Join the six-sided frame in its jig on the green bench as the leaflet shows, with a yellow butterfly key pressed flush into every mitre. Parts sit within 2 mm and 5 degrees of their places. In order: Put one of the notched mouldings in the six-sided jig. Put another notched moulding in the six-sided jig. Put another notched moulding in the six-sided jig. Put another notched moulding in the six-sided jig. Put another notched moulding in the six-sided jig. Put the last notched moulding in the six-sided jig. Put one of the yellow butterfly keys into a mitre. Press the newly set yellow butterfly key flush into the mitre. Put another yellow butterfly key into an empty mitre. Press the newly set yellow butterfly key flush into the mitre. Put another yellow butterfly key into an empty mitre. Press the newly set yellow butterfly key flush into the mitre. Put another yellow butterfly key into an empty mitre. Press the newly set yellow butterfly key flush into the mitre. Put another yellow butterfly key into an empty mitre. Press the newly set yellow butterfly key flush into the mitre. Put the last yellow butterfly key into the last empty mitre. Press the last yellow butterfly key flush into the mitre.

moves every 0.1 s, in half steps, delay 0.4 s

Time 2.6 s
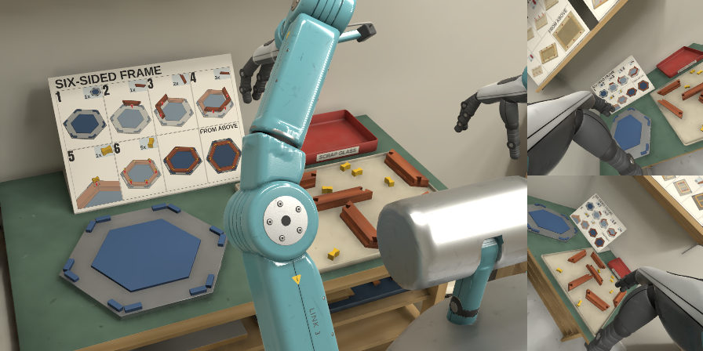C534 R607646503500600500440500580096t515488623i521606624m504606625e670651493 L510618475500600500560500420096t515512623i521394624m504394625e507619405

hold
B501499496
B504496487
B509492474
B513488460
B517485449
B519483440
B521480434
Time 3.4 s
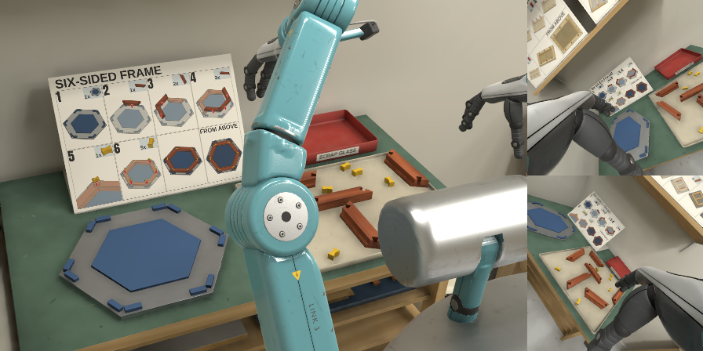C534 R611646504500600500442500582096t515488623i521606624m504606625e672651493 L513618478500600500558500418096t515512623i521394624m504394625e508619407

B523479429
B523478427
B523478427
B522479430
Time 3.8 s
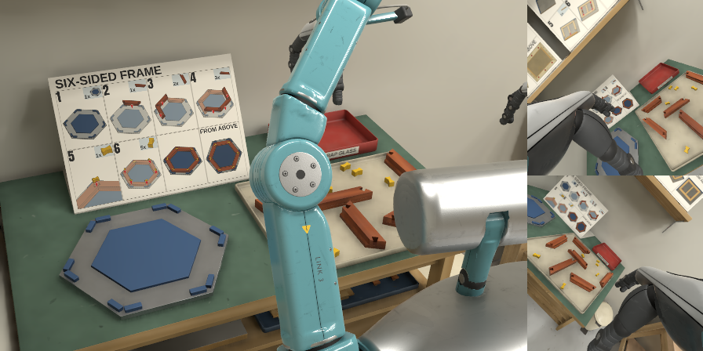C534 R633646510500600500457500590096t515488623i521606624m504606625e689651490 L532618501500600500543500410096t515512623i521394624m504394625e514619430

B520481436
B518483444
B515486454
B511490465
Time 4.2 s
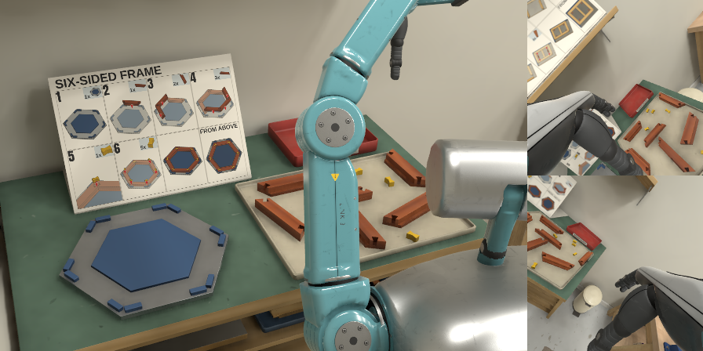C534 R664646513500600500478500598096t515488623i521606624m504606625e714651480 L564618527500600500522500402096t515512623i521394624m504394625e530619460

B507494477
B503498490
hold
hold
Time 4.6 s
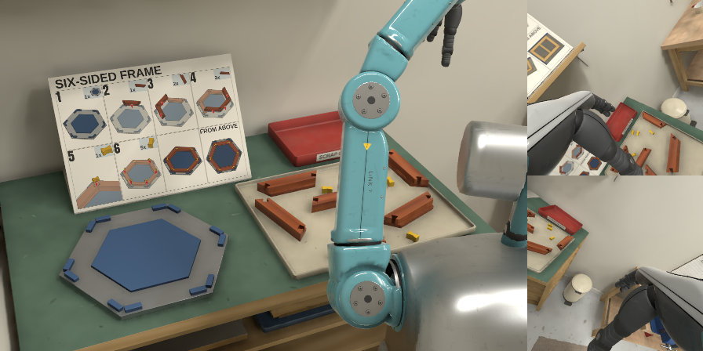C534 R686646510500600500494500600096t515488623i521606624m504606625e732651469 L590618540500600500506500400096t515512623i521394624m504394625e547619482

hold
hold
hold
hold
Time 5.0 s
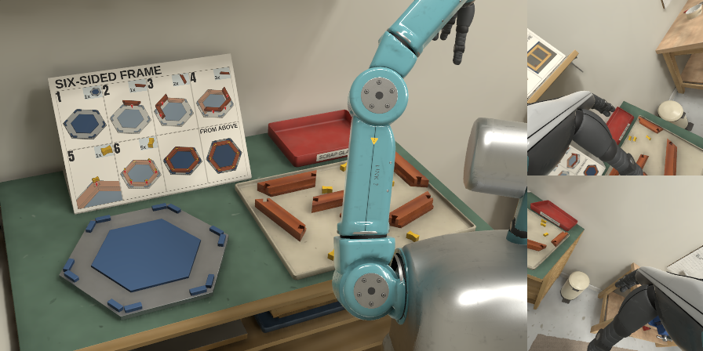C534 R690646509500600500497500600096t515488623i521606624m504606625e735651465 L594618542500600500503500400096t515512623i521394624m504394625e552619486

L501506504500504500500t500498501i500502501m500502500
L502516511500508500500t500493501i500507501m500508500
L500530520500514500500t500489501i500511501m500512500
L500542529500522500500t500488500i500513500m500512500
L500554537500528500500t500488500i500511500m500512500
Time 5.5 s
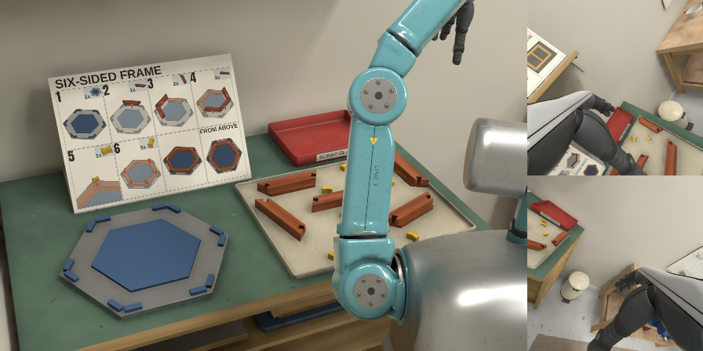C534 R690646509500600500497500600096t515488623i521606624m504606625e735651466 L594618542500600500503500400096t515512623i521394624m504394625e551619486

L501566541500532500500t500488500i500511500m500512500
L503576544500534500500t500486500i500512500m500512500
L503584544500534498500t500487500i500512500m500512500e451548539
L501592543498532498500t500496500i500502500m500501500
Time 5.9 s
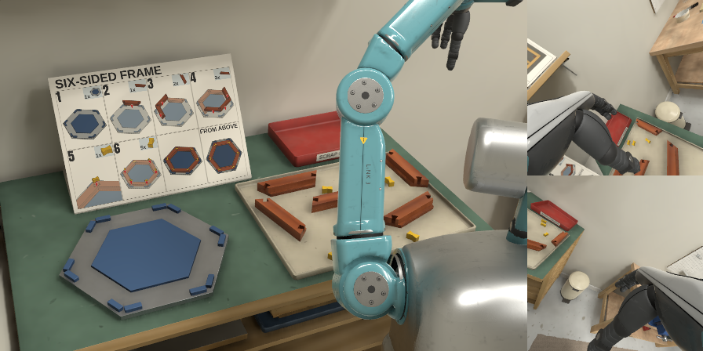C534 R690646509500600500497500600096t515488623i521606624m504606625e735651466 L594624546500600500493500400080t515501624i521406626m504405625e546622490

L501596543498532500500t501485498i500509499m500505499
L503600544500534500500t500499500i500503500m500504500
L503604544500534500500t500495499i500506499m500504499
L501606543500534500500t501484497i500512498m500508499e475566529
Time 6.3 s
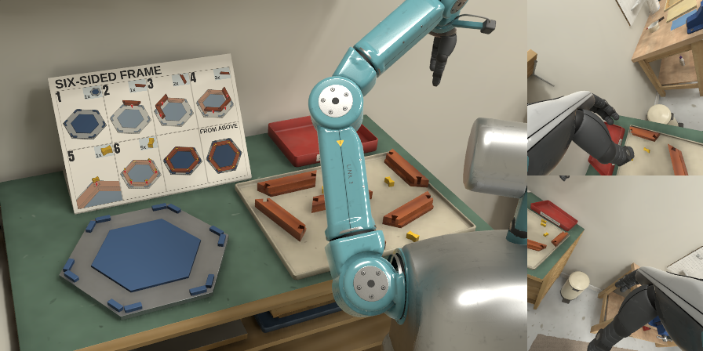C534 R690646509500600500497500600096t515488623i521606624m504606625e735651466 L595639555500600500469500405050t515486624i521421625m504420625e536631499

Re500500500 L501604543500534498500t499502500i500499500m500501500e482564527
L501602543500532498500t499506501m500499501
L503598544500532500500
L503594544500532500500
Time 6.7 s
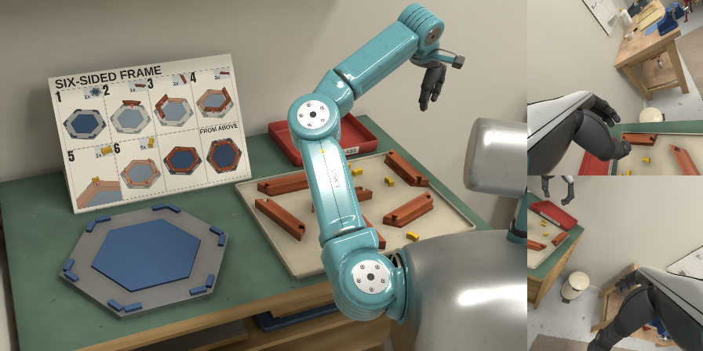C534 R690646509500600500497500600096t515488623i521606624m504606625e735651466 L595660564500600500447500415038t516479624i521427625m504425625e529645507

L503588544500534500500
L501580541500532500500
L502572537500530500500
L501562533502524500500
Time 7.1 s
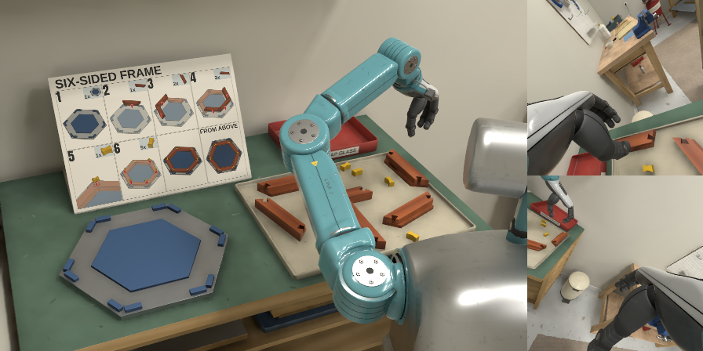C534 R690646509500600500497500600096t515488623i521606624m504606625e735651466 L595682573500600500428500431038t515480624i521426625m504426625e527658512

L503550525502520500500
L501534516502514500500
L500520510500508500500
L501508506
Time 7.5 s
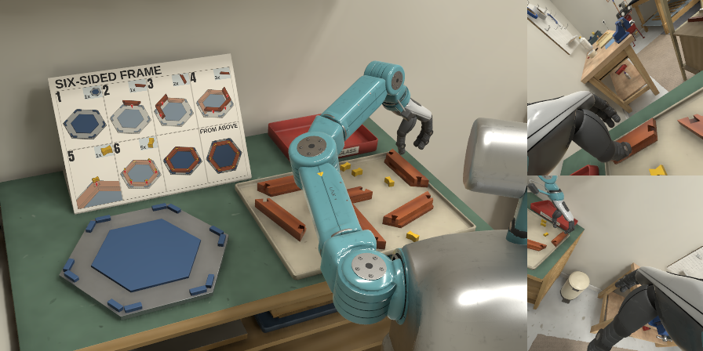C534 R690646509500600500497500600096t515488623i521606624m504606625e735651466 L596701582500600499413500451040t515481624i521426625m504425625e535672517

hold
hold
hold
hold
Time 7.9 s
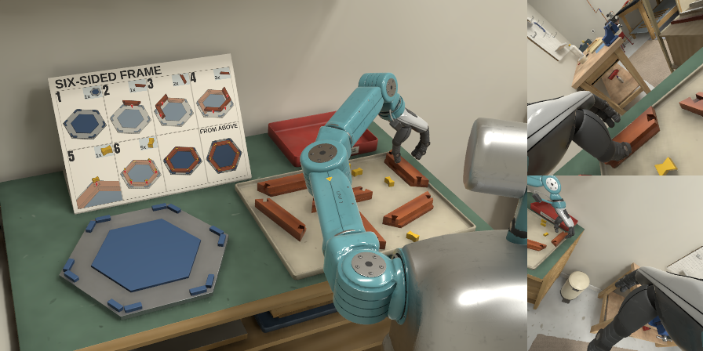C534 R690646509500600500497500600096t515488623i521606624m504606625e735651466 L596707586500600500409500459040t515481624i521426625m504425625e539674518

hold
L498508502
L496518501t500497500i500502500m500503500
L496524501t500495500i500504500m500505500
L498522500t500495500i500504500m500505500e492506500
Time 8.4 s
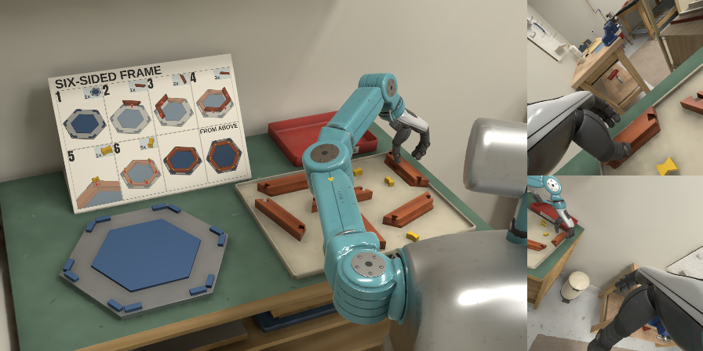C534 R690646509500600500497500600096t515488623i521606624m504606625e735651466 L596707586500600500409500459040t515481624i521426625m504425625e539674518

L500516498t500496500i500504500m500505500
L502510500t500496500i500504500m500505500
L500506500i500504500m500505500
Lt500501500i500504500m500505500
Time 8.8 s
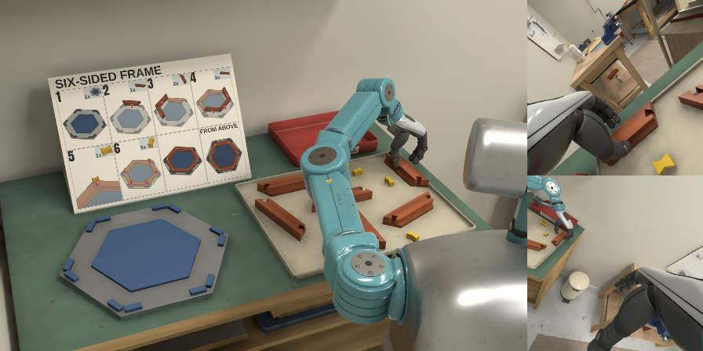C534 R690646509500600500497500600096t515488623i521606624m504606625e735651466 L596711586500600500409500459034t515478624i521428625m504429625e538676518

Li500504500m500500499
Lt501494499i500502500m500502499
Lt502482496i500507498m500504498
Lt502474492i499512495m500508497
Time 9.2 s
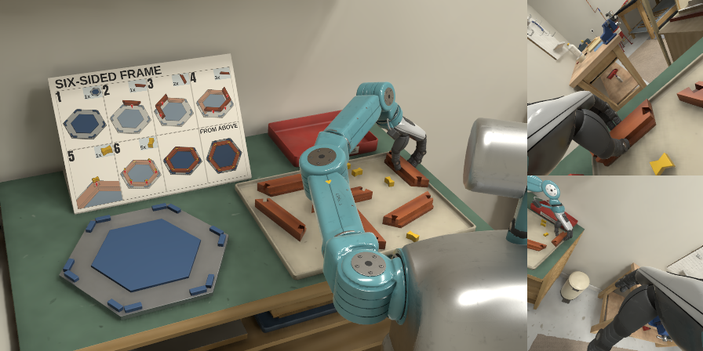C534 R690646509500600500497500600096t515488623i521606624m504606625e735651466 L596713586500600500409500459027t515475624i521433625m504433626e538677518

Lt502474491i499514495m500509497
L500496500i499516495m500510497
L500486500
L497472497500502500500t502476492
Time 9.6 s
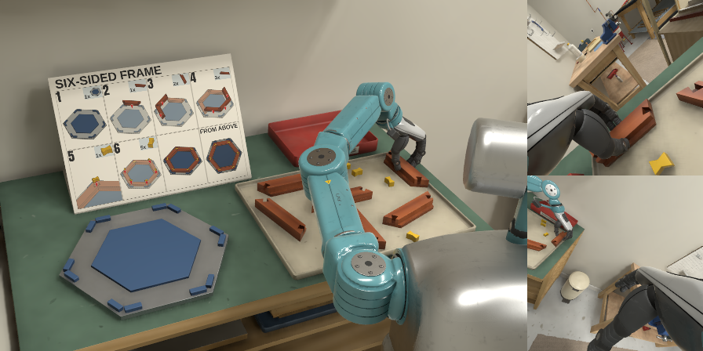C534 R690646509500600500497500600096t515488623i521606624m504606625e735651466 L596713586500600500409500459024t515473624i521434625m504434625e537677518

L488460491
L472456480500504500500
L452460465500506500500
L435470451500510500500
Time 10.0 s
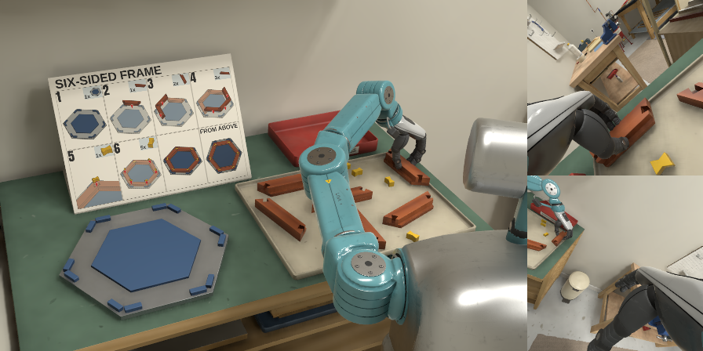C534 R690646509500600500497500600096t515488623i521606624m504606625e735651466 L595711586500600500409500459023t515472624i520434625m504434625e538676518

L421484440500512502500e404500469
L415494437498512502500e404504461
L414498434498512502500e409508456
L414502434498512502500e416512453
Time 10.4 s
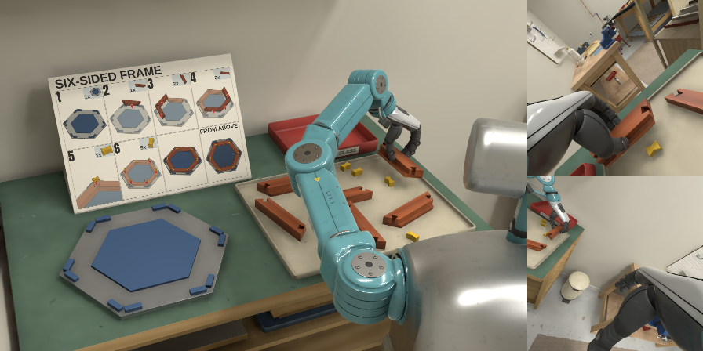C534 R690646509500600500497500600096t515488623i521606624m504606625e735651466 L588703580500600500407500463023t515472624i520434625m504434625e531673517

L414502434498512502500e421512448
L414500434498512502500e428512446
L413500436498514502500e435510443
L413502436498514502500e439508440
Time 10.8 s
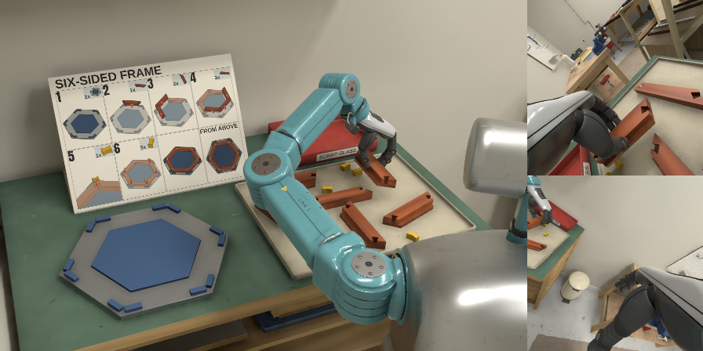C534 R690646509500600500497500600096t515488623i521606624m504606625e735651466 L571701567499600500404499471023t515472624i520434625m504434625e511674509

L413500436498512502500
L414500434498512502500t501476492
L414500434498514502500
L412500434498514502500
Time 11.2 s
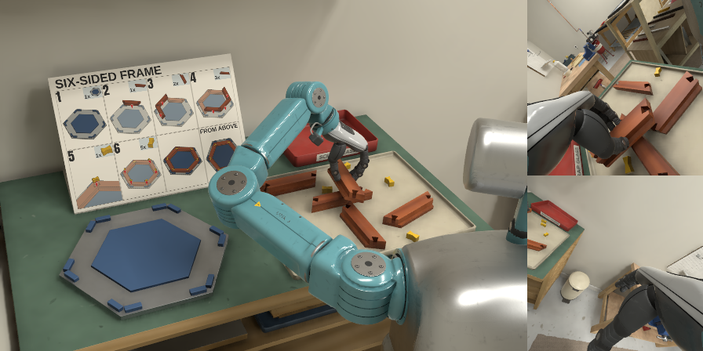C534 R690646509500600500497500600096t515488623i521606624m504606625e735651466 L552702553498600500402498479023t515472624i520434625m504434625e495677497

L411500436498512502500
L413500436500512502500
L413500436500512502500
L414500434497512503500
